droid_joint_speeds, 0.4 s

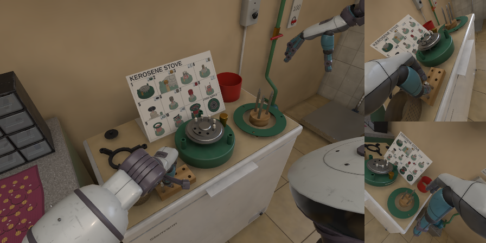R joints 37 104 31 111 110 -76 9, 595 -439 322, -1 0 -100, 94 34 -1, 119, tips 21 -14 152, 30 130 154, 6 130 155. L joints 138 74 -89 142 78 -60 36, 554 166 97, 7 -5 -100, -79 61 -9, 8, tips 21 -38 154, 23 -78 154, 9 -54 93. Torso joints 272. Camera 143 308 720, 68 -33 -66, -48 -88 -5

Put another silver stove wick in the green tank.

[0.00, 0.00, 0.00, 0.00, 0.00, 0.00, 0.00, 0.00, 0.000, 0.000, 0.000, 0.000, 0.000, 0.000, 0.000, 0.000, 0.000, -0.02, 0.00, -0.01, 0.00, -0.03, 0.01, 0.00, 0.94, 0.000, 0.000, 0.000, 0.000, 0.000, 0.000, 0.000, 0.000, 0.000, 0.000]
